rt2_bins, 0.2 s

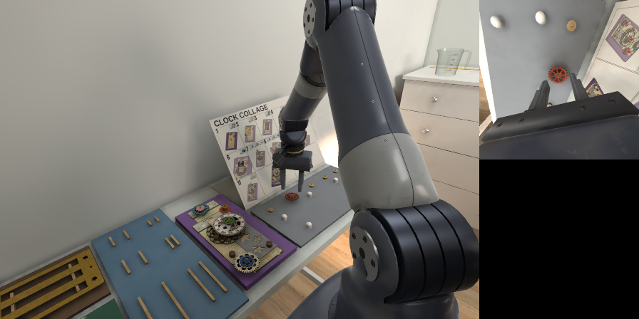R 467 -253 54, 0 0 -100, 86 51 0, 42. Base. Camera -15 310 537, 71 -54 -46, -63 -77 -7

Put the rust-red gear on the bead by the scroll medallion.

0 128 128 128 128 128 128 125 128 128 128
